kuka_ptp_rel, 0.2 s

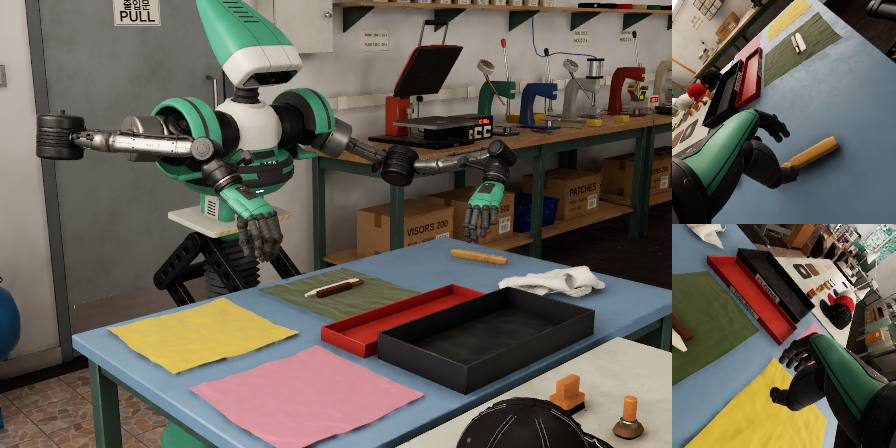R joints 54 100 -46 128 80 -52 27, 439 -336 147, 0 1 -100, 98 17 0, 40, tips 15 20 124, 21 74 126, 4 74 126, -12 75 122, -27 77 109. L joints 56 45 -27 70 89 -94 -73, 551 312 67, 1 -1 -100, -12 99 -1, 46, tips 15 -17 124, 24 -77 125, 6 -78 126, -10 -40 66, -21 -39 60. Torso joints 229. Base. Camera 1519 -1347 555, -64 73 -23, 76 65 -1

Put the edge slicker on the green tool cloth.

R: PTP_REL {A1 0.02, A2 0.09, A3 0.00, A4 0.09, A5 0.01, A6 0.03, A7 0.04}
R: GRIP(39.6)
L: PTP_REL {A1 0.10, A2 -0.29, A3 -0.13, A4 -1.57, A5 -0.07, A6 -0.09, A7 -1.63}
L: GRIP(46.3)
